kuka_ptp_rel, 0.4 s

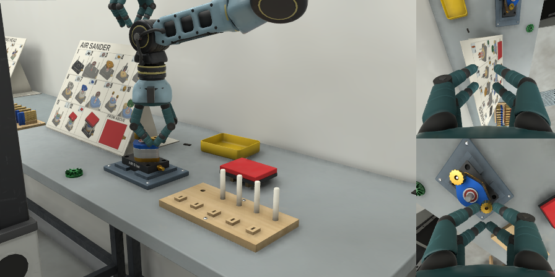R joints 61 26 -111 119 -130 76 -35, 243 -43 974, -2 1 -100, 74 -67 -2, 18, tips 18 -16 130, 19 18 132, -19 8 128, -19 -7 128. L joints 103 60 -101 129 -85 87 -118, 372 191 1213, 0 0 -100, -99 10 0, 26, tips 19 21 131, 19 -21 131, -19 -21 131, -19 21 131. Torso joints 930. Base. Camera -324 -785 1258, 67 68 -29, 71 -70 -1

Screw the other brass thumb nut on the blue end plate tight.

R: PTP_REL {A1 9.73, A2 -3.68, A3 -7.40, A4 -1.81, A5 6.09, A6 -6.76, A7 -45.36}
R: GRIP(22.3)
R: SET_thumb({thumb_x 0.0, thumb_y 0.3, thumb_z -0.2})
R: SET_index({index_x 0.0, index_y 1.4, index_z -0.3})
R: SET_middle({middle_x 0.0, middle_y 3.9, middle_z 1.1})
R: SET_ring({ring_x 0.0, ring_y -3.9, ring_z 1.1})
L: PTP_REL {A1 -0.01, A2 -0.03, A3 0.00, A4 -0.05, A5 0.01, A6 0.00, A7 -0.03}
L: GRIP(26.1)
